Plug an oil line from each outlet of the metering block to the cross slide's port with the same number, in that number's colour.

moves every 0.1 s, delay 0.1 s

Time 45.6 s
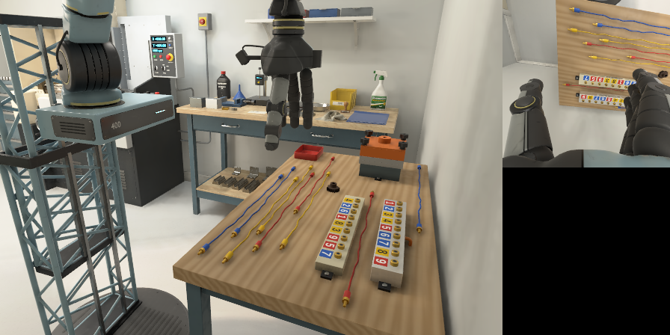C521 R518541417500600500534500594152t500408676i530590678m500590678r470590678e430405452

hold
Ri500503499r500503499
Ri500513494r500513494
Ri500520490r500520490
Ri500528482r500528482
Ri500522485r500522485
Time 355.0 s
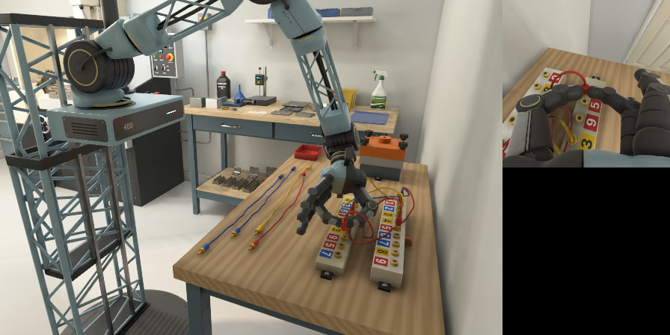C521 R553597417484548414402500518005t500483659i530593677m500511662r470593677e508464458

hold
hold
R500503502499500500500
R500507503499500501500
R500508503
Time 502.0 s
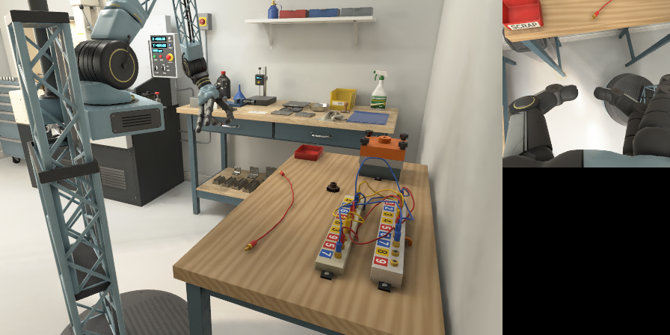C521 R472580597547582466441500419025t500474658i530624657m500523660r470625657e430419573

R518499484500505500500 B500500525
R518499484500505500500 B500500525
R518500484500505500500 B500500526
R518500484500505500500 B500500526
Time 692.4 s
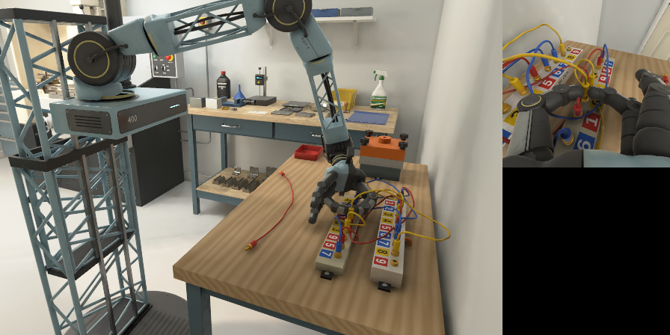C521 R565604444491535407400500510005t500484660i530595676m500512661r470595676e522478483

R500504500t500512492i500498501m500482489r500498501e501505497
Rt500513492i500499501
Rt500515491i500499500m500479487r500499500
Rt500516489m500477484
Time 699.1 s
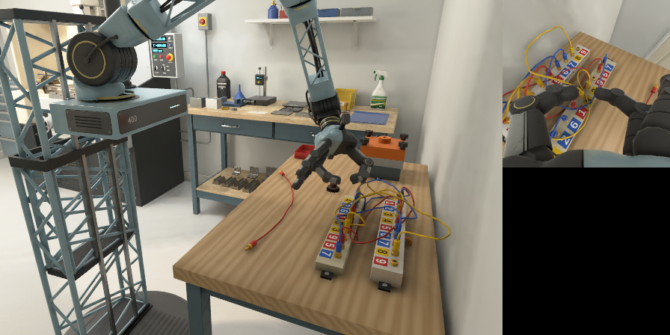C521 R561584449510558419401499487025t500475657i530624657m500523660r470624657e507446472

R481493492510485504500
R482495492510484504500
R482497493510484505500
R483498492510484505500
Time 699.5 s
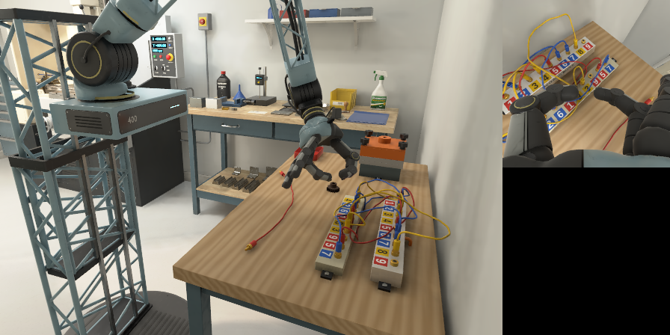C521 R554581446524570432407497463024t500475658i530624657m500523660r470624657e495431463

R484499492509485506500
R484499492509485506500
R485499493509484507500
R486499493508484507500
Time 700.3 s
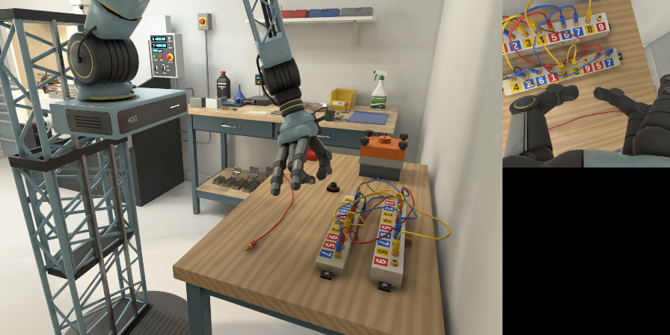C521 R540580440532589467438493422024t500475658i530624657m500523660r470624657e471414447

R488501494505486508500
R489501495504487508500e493492507
R490500494504488508500e494495503
R492500496503489507500e491499486
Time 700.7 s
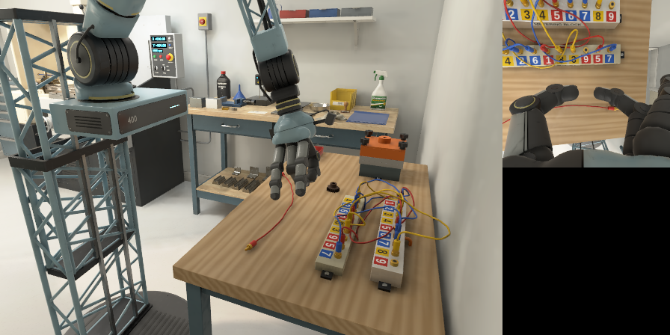C521 R535580438526594479456492411024t500475658i530624657m500523660r470624657e467411448

R492501495503489507500e488503473
R490501495503489508500e487506470
R489501496502488508500e487507468
R489501496502486509500e487509467
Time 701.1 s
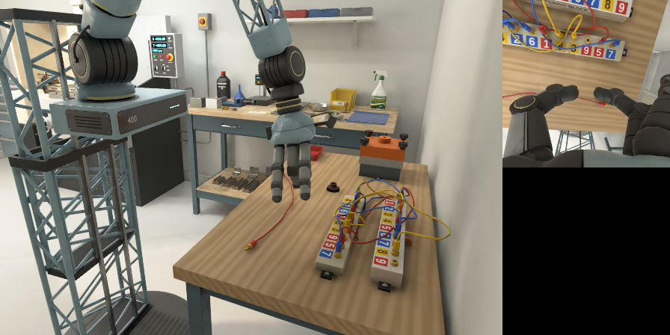C521 R532581436520597485470492405024t500475658i530624657m500523660r470624657e463412439

R489502494502485510500e488511467
R488503494501485510500e490513469
R488502495500484510500e493512474
R488502495500484511500
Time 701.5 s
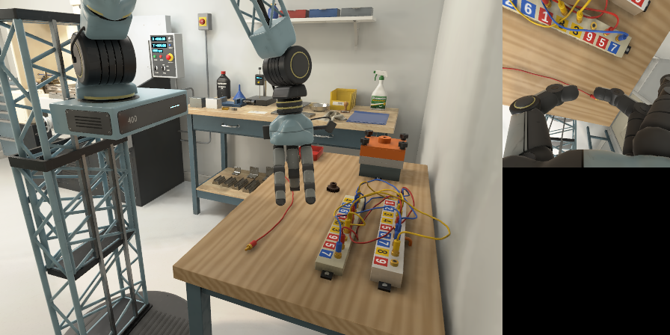C521 R527581434509599489493490401024t500475658i530624657m500523660r470624657e458417426

R488503494499484511500
R487505494498484511500
R487505495497485510500
R487505495497485510500
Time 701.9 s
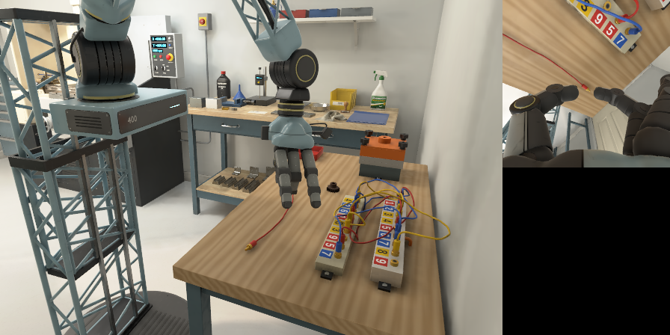C521 R521583431496599488518489402024t500475658i530624657m500523660r470624657e458421419

R487505495496484510500
R486507495495484510500
R486508496495485509500
R486509495494485509500
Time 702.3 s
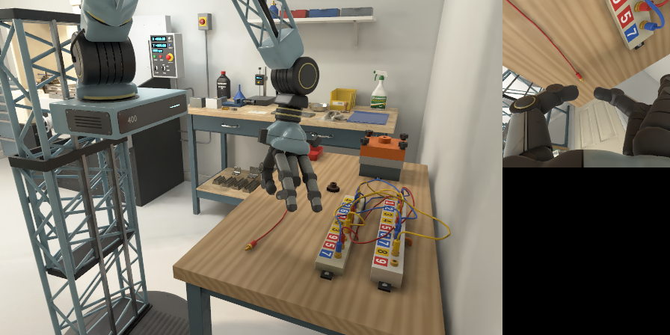C521 R514586429484596478545487412024t500475658i530624657m500523660r470624657e463425418

R486510495493485509500
R485511495493485508500
R485513495492484508500
R484516495492485507500
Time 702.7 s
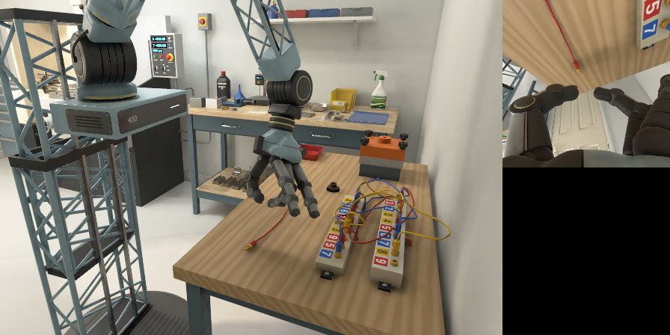C521 R507591426479591464566486426024t500475658i530624657m500523660r470624657e470429421

R486518495492486506500
R487519496493488505500
R490517497495492503500
R494515499497495502500
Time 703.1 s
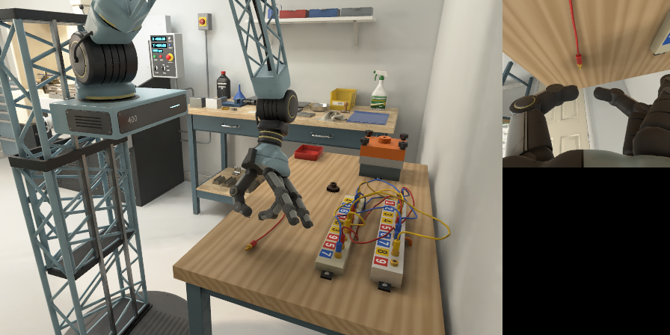C521 R502598424480586453578485440024t500475658i530624657m500523660r470624657e478434424

R497509499
hold
hold
R500501500
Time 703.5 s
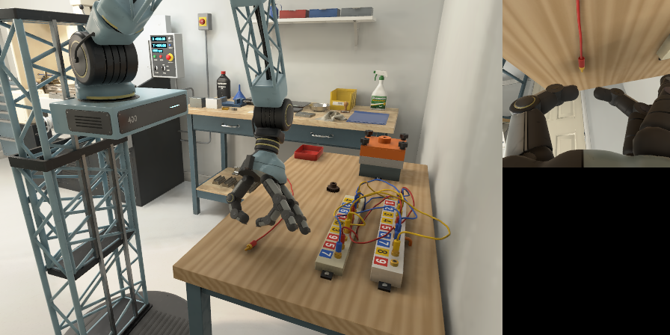C521 R501601424481585450580485442024t500475658i530624657m500523660r470624657e481437424

R500506501
R500511501500499500500
R501515502
R501517502500498499500
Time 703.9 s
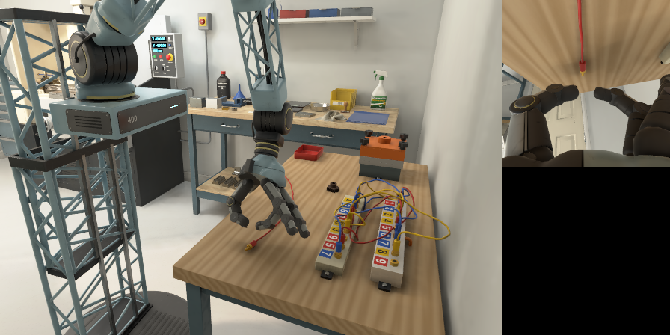C521 R501605424481585450581485443024t500475658i530624657m500523660r470624657e483439424

R501519502
R501518501500498500500
R500516501500499500500
R500514501
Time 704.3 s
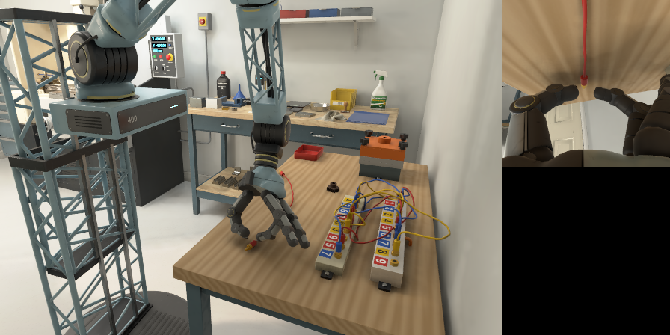C521 R502613425482585450582484445024t500475658i530624657m500523660r470624657e489448423

R500511500
R500509500
R500507500
R501507500t500499502
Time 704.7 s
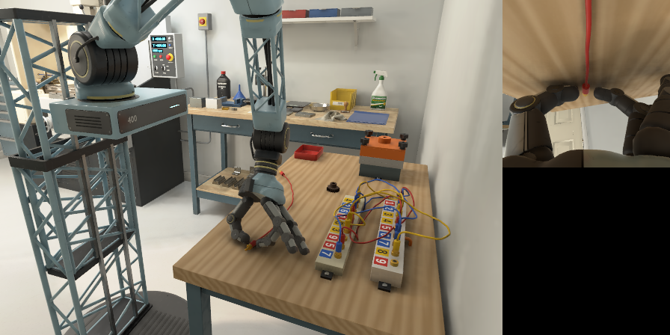C521 R501616425482585450582485445023t500477655i530624657m500523660r470624657e491451422

hold
R502506500t500497504
Rt500497505
Rt500496505
Rt500497504m500499500
Rt500501503m500495500
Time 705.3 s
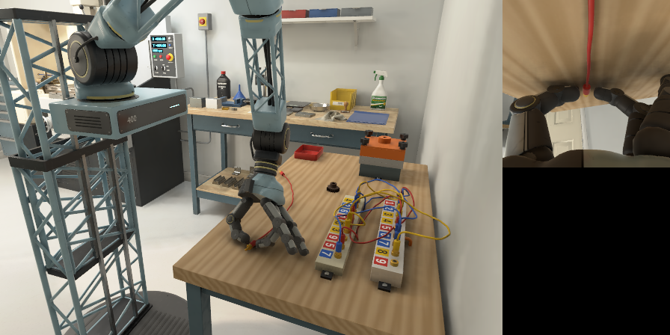C521 R501617425482585451582485445022t500477655i530624657m500523660r470624657e491451422

Rt500502503
Rm500495500
Rm500495500
Rt500501503m500495500
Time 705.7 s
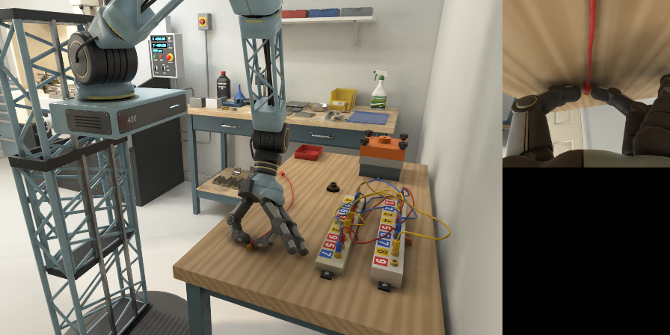C521 R501617425482585451582485445014t500480655i530624657m500517660r470624657e491451422

Rt500501503m500495500
Rt500501502m500495500
Rt500502502m500495500
Rt500502503m500500501
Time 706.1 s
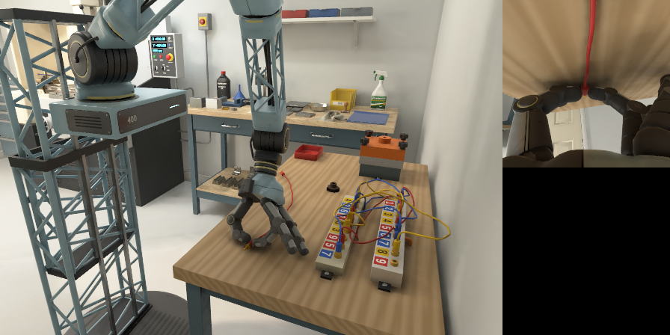C521 R501617425482585451582485445007t500481655i530624657m500512660r470624657e491451422

Rt500500501i500499501m500495497r500499501
Rt500506498i500495504m500485490r500497503
Rt500512494i500493506m500476483r500494505
Rt500514494i500492506m500474482r500492506
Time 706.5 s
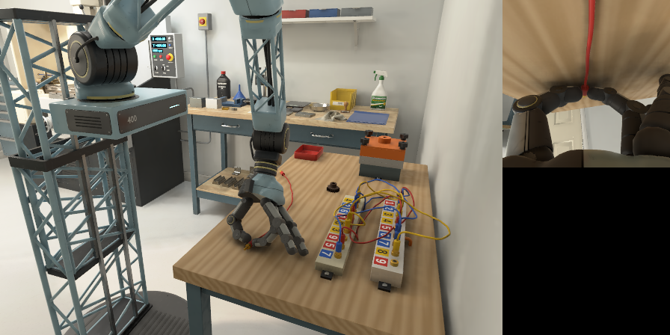C521 R501617425482585450582485445006t500482655i530621660m500511659r470622659e491451422

Rt500515494i500492506m500473482r500492506
Ri500492506r500492506
Rt500515493i500492505r500492505
Ri500492505r500492505
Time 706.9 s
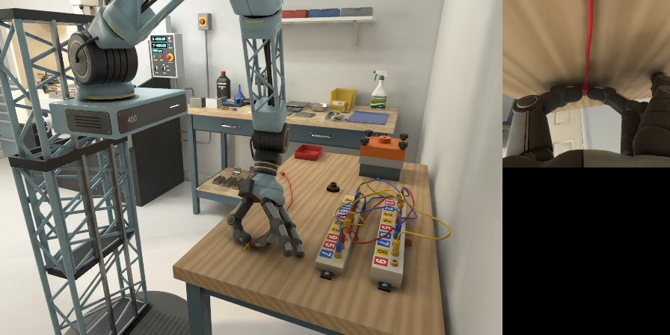C521 R501617425482585450582485445006t500482655i530613666m500511660r470612666e491451422

Ri500492505r500492505
Ri500492505r500493504
R501503499i500492505r500493504
R501499499i500492505r500493504
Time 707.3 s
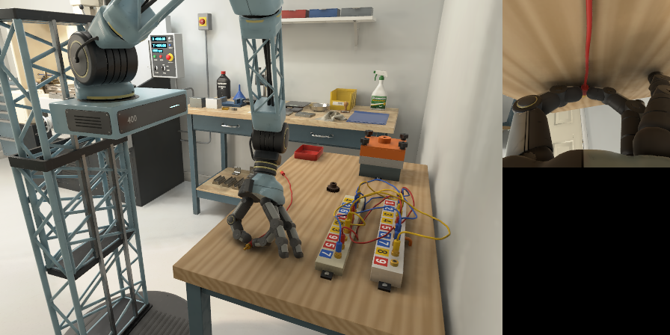C521 R502616425483585450582484445006t500481656i530610668m500510660r470603671e491451422

R500495499
R499490499t500516491i500492505m500474480r500495503
R499486500i500492505r500495503
R500484500t500513493i500491504m500478484r500494503
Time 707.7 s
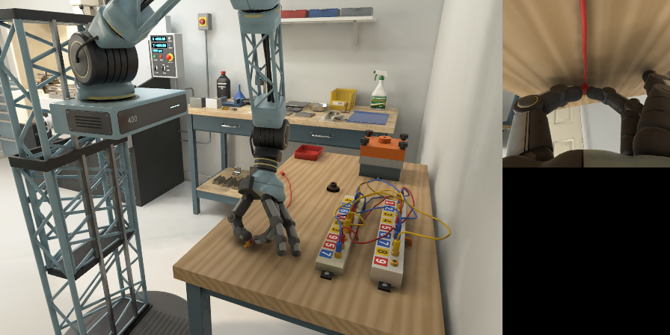C521 R502613425483585450582484445005t500482656i530602673m500510661r470597675e489447423

R500483500t500510495i500491504m500483488r500492503
R500484500t500506497i500492503m500488492r500494502e490487500
R500490500i500496502r500499501
Rt500507496i500499501r500502499
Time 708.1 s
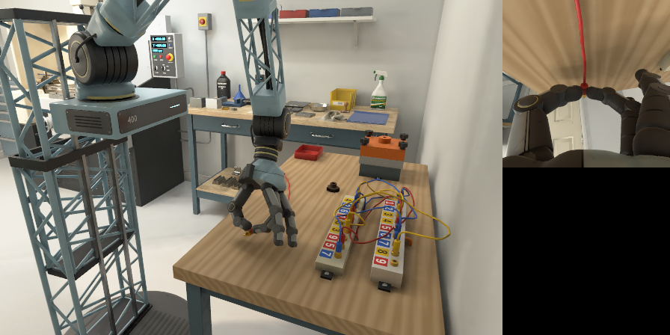C521 R502606425483585450582484445006t500481657i530592677m500510660r470590678e485442424

hold
Ri500502499r500502499
hold
hold
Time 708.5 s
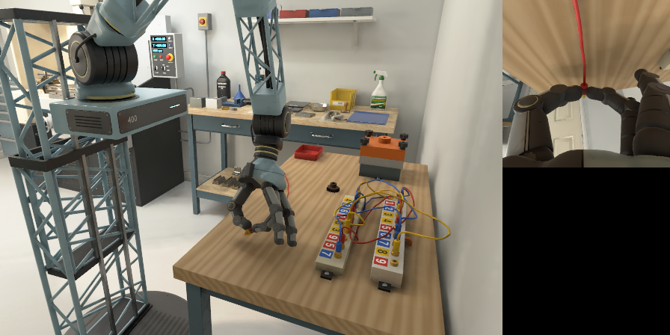C521 R502606425483585450582484445006t500481657i530593677m500510660r470593677e485442424

R501494500501500499500
R502486499503501498500
R504478497505502497500
R507473495507503496500
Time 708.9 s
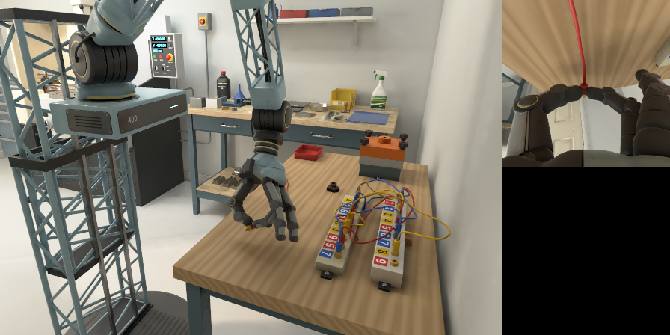C521 R503601424484587453581484443006t500481657i530594676m500510660r470594677e479435423

R512469494510504494500t500508495r500501500
R516465493513505492500m500488493
R518466491515505491500m500487492
R518469490515506490500t500511493m500484490
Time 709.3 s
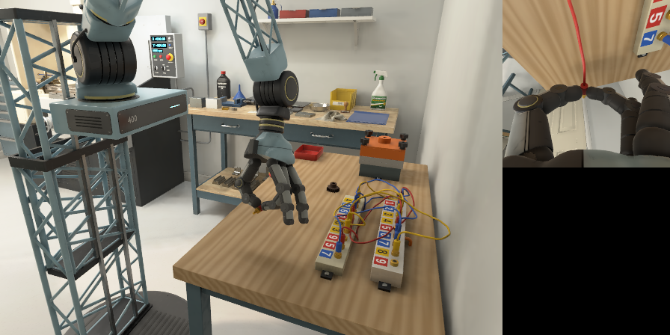C521 R509587422491595470575486435006t500481657i530594676m500510660r470595676e460422420

R519473490514506489500t500512492m500482488
R520475491514506488500t500514491m500479486
R521478491514506488500t500516490m500477484
R521481489514506488500t500517489m500475482
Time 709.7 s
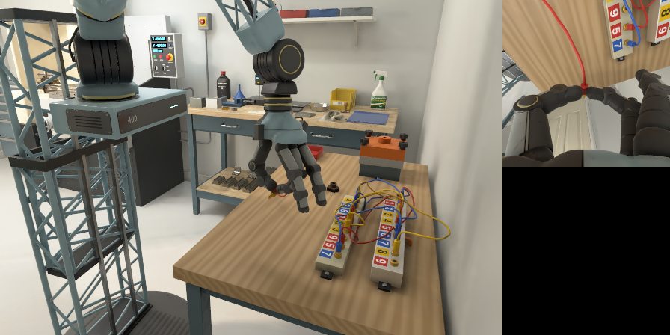C521 R517577419504599487568488428005t500481657i530594676m500510660r470595676e446418415

R522484489513506488500
R523487489513507487500t500519488m500473481
R524489490513507486500
R524492489512506486500
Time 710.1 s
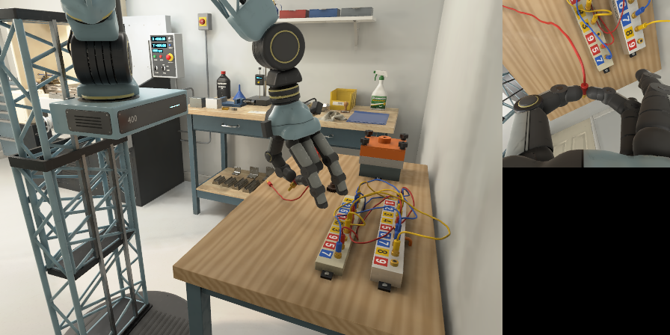C521 R527570415521598505559491420005t500482657i530594676m500510661r470595676e431421403

R524494489511506486500
R525496490511507485500
R525498490511507485500
R525500489510507485500
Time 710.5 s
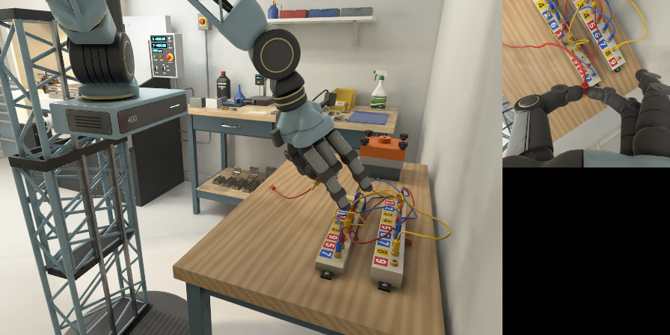C521 R539567410544588518548494413005t500483657i530594676m500511661r470595676e418435387

R526502489510507485500
R527504490509507484500e488537475
R527506490509507484500e493537478
R528508490508507484500e495541478
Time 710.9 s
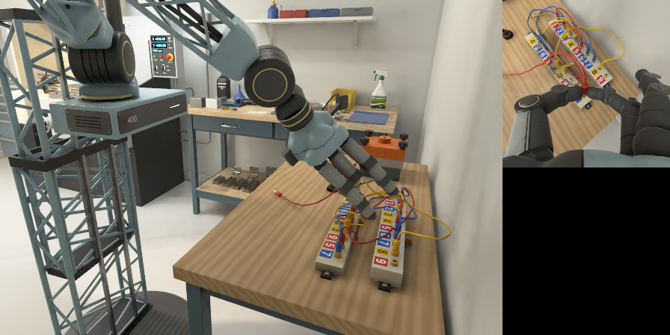C521 R550567406562575523540496408005t500483657i530594676m500511661r470595676e414447379

R529512489508508484500
R530515489507508483500
R530520489506508484500
R530526490506507484500
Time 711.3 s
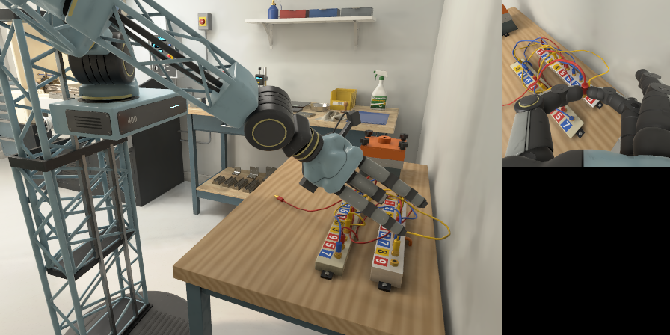C521 R563572401579557523529498404005t500483657i530594676m500511661r470595676e413466370

R526530492505507486500
R519533494504506488500e511550490
R513532498502504492500
R508530499
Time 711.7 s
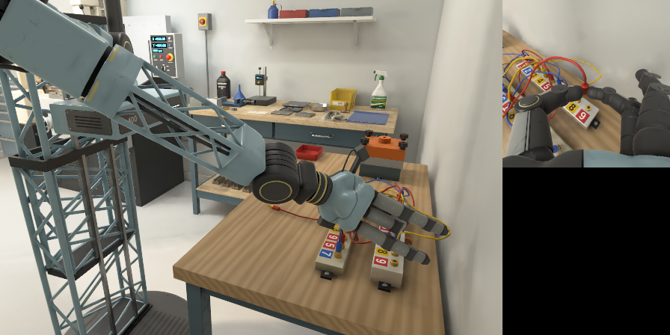C521 R574585397590539518520500402005t500483657i530594676m500511661r470595676e418493363

R504524499m500472481
R501518501501500500500t500515490i500498501m500477486r500497501
R500510501t500512492i500495502m500482490r500495502
R500505500t500509494i500496502m500486492r500496501
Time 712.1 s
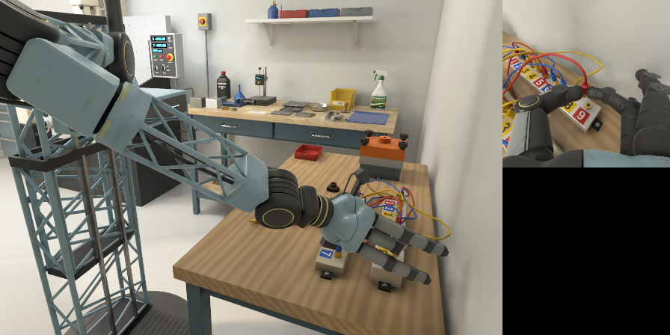C521 R575593397591538518520501402005t500483657i530593677m500511662r470593677e419501362

Ri500499500r500499500
Ri500502499r500502499
hold
hold
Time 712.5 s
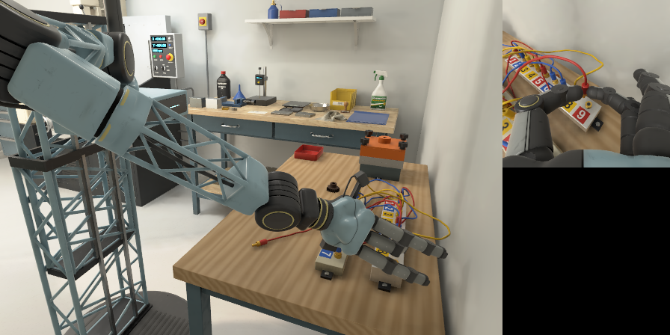C521 R575594397591538518520501402005t500483657i530592677m500511662r470592677e420501362

hold
Ri500502499r500502499
hold
R499501498499500500500e496505499
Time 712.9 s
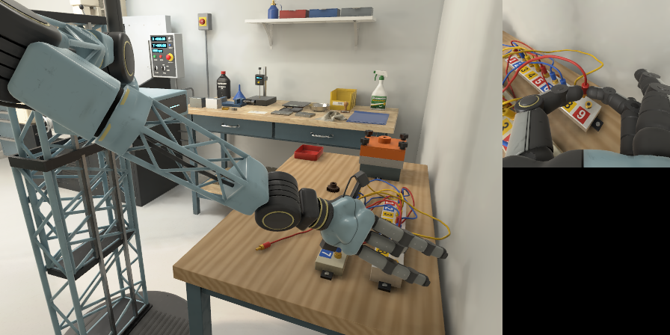C521 R575594397591538518520501402005t500483657i530593677m500511662r470593677e420501362

R498504495e496506499
R498506494498500500500e497506499
R499507495498500499500e501504500
R499507497498500499500e501503500
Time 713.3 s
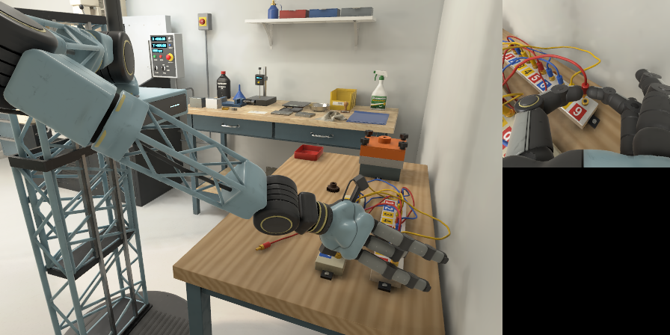C521 R574595395591538517520498402005t500483657i530594676m500511662r470594676e419503362

R499506498e501503500
Re500501500
hold
R500500500
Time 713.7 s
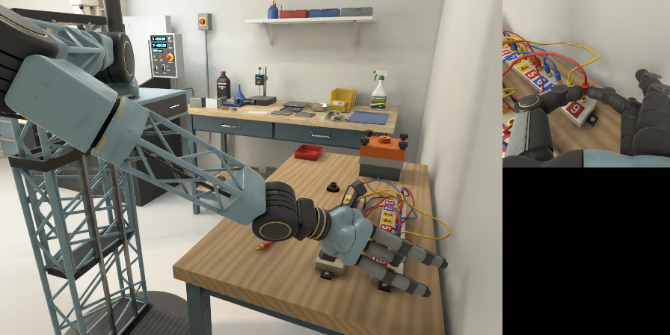C521 R574598394591538517520497402005t500483657i530594676m500511662r470594676e419505362

hold
hold
R500502500500500501500
R500504501
R502506501499500501500
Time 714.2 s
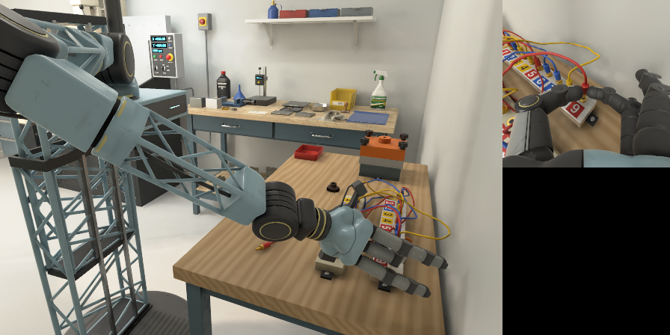C521 R574598394591539517520497402005t500483657i530594676m500511662r470594676e420504362

R503506500e506503501
R502505500
R499504500
hold
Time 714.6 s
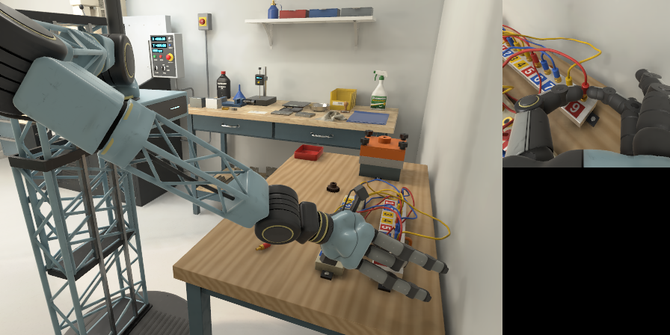C521 R575601394590539517520496402005t500483657i530594676m500511662r470594676e421505362

hold
hold
hold
R500504500
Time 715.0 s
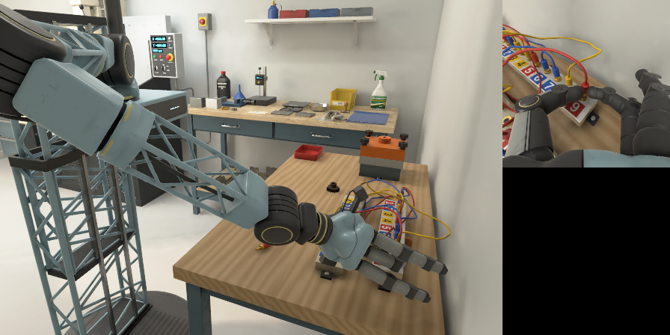C521 R574601394590539517520496402005t500483657i530594676m500511662r470594676e421505362

R500507500
R500506500t500511493m500483490
Rt500512492m500480488
Rt500514491m500478485
